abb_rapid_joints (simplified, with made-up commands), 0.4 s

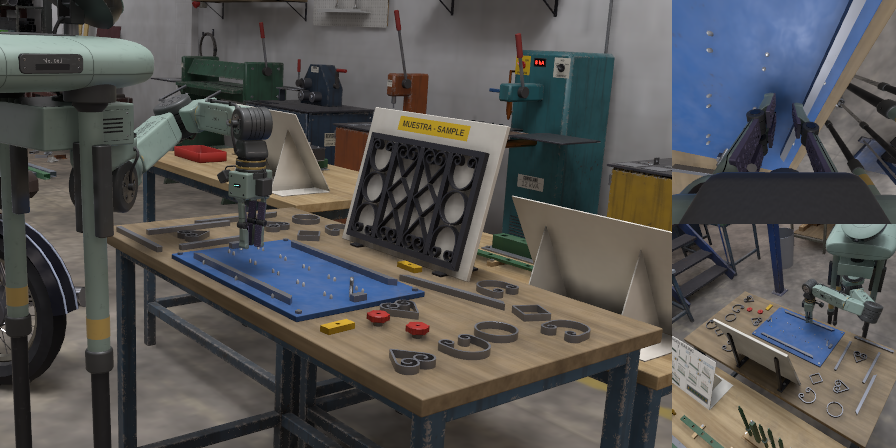R joints -29 106 70 137 -115 -92 -25, 440 -210 925, 0 0 -100, -100 -7 0, 21. Torso joints 618. Base. Camera -837 -1444 1359, 77 60 -22, 62 -78 4
MoveAbsJ [-28.7,105.8,69.8,137.1,-115.4,-91.6,-25.4], v10, fine, tool0;
g_MoveTo 21.0;
Set_torso [618.3];
Set_base [0.0,0.0,0.0];

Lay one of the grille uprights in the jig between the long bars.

MoveAbsJ [-48.2,104.3,70.8,133.9,-113.7,-93.8,-33.1], v300, fine, tool0;
Set_base [0.0,0.1,0.0];
